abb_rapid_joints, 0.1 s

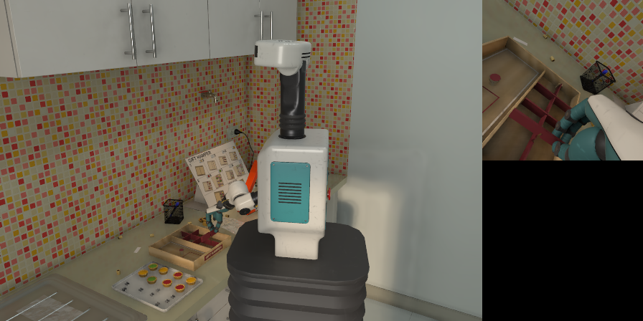R joints -31 60 100 17 -34 57, 353 -525 69, 6 -2 -100, 93 -36 6, 0, tips 15 40 124, 24 54 125, 6 54 125, -10 42 56, -22 42 51. Torso joints 438. Base. Camera -94 1020 860, 20 -94 -29, -98 -20 -2
MoveAbsJ [-31.4,59.9,100.1,17.2,-33.5,57.4], vmax, fine, tool0;
g_MoveTo 0.0;
Set_thumb [15.0,39.9,124.1];
Set_index [23.6,53.6,125.0];
Set_middle [5.7,53.5,125.0];
Set_ring [-10.4,42.1,56.1];
Set_little [-21.9,41.6,51.1];
Set_torso [438.0];
Set_base [0.0,0.0,0.0];

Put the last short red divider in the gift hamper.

MoveAbsJ [-30.1,57.9,99.4,17.3,-33.7,54.8], vmax, fine, tool0;
Set_thumb [16.1,49.6,120.7];
Set_index [22.4,48.8,123.2];
Set_middle [5.7,48.5,122.2];
Set_ring [-10.1,41.9,56.1];
Set_little [-21.5,41.6,51.0];
Set_base [0.0,0.1,0.0];
